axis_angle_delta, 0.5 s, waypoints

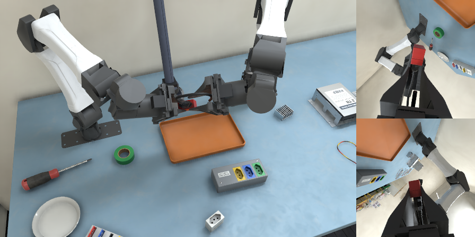R 219 -30 997, -5 96 -27, -80 13 59, 24. L 249 -7 1030, -38 -88 -29, 80 -16 -57, 29. Camera 744 -199 1554, -64 20 -74, 31 95 -1

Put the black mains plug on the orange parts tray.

right position: -0.1 0.0 -0.1; rotation: -0.40 0.91 0.08 0.3; gripper: 1.4
left position: -0.9 -1.5 -1.2; rotation: 0.69 0.71 0.13 2.6
